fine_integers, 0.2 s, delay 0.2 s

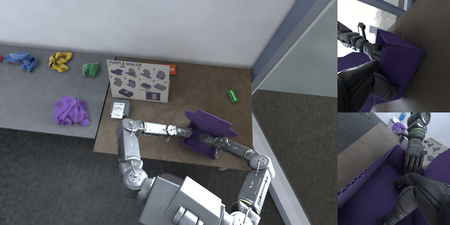R 459 -41 13, 1 3 -100, 17 98 3, 81, tips 13 -9 102, 18 89 104, 3 90 105, -11 90 102, -24 88 86. L 491 101 34, 58 -5 -81, 5 100 -2, 10, tips 12 -30 103, 18 -52 104, 4 -52 103, -10 -51 101, -23 -52 91. Base. Camera 106 72 1374, 32 14 -94, 37 -93 -1
45928,-4074,1290,2736,31205,461,8060,1318,-907,10219,1782,8870,10402,348,8992,10523,-1082,8967,10242,-2367,8802,8557,49057,10144,3371,540,25235,-499,973,1161,-2968,10282,1775,-5206,10421,384,-5198,10347,-1039,-5136,10079,-2337,-5235,9134,0,0,0

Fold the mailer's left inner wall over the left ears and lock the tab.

45771,-4210,470,2743,31313,256,7102,1539,-693,10253,1785,8875,10399,399,8360,10719,-1076,8963,10246,-2311,8832,8525,49203,10170,1186,518,25278,-471,0,1413,-3950,9983,1762,-4711,10324,381,-5113,10341,-1025,-5186,10228,-2332,-5231,9136,-5,0,0
